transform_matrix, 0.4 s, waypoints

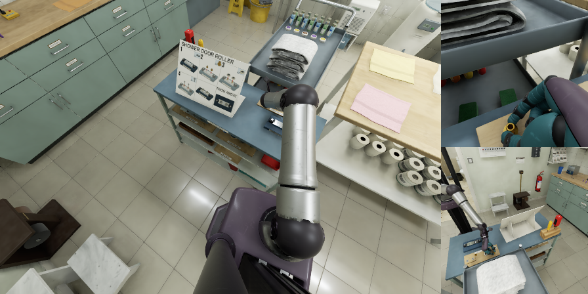R 793 178 807, 48 38 -79, 62 -78 0, 1, tips 15 35 124, 16 59 125, 7 44 71, -10 40 63, -21 39 57. Base. Camera 1 179 1580, 40 17 -90, 39 -92 0
matrix: 0.616 0.623 0.483 0.793 0.491 -0.782 0.383 0.178 0.616 0.001 -0.787 0.807; gripper: 0.001; thumb: 0.015 0.035 0.124; index: 0.016 0.059 0.125; middle: 0.007 0.044 0.071; ring: -0.010 0.040 0.063; little: -0.021 0.039 0.057
base: 0.000 0.000 0.000

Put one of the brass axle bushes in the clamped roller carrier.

matrix: 0.620 0.616 0.486 0.771 0.486 -0.788 0.379 0.163 0.616 0.001 -0.788 0.824; gripper: 0.000; thumb: 0.016 0.040 0.123; index: 0.017 0.055 0.124; middle: 0.007 0.044 0.068; ring: -0.010 0.041 0.061; little: -0.021 0.040 0.055
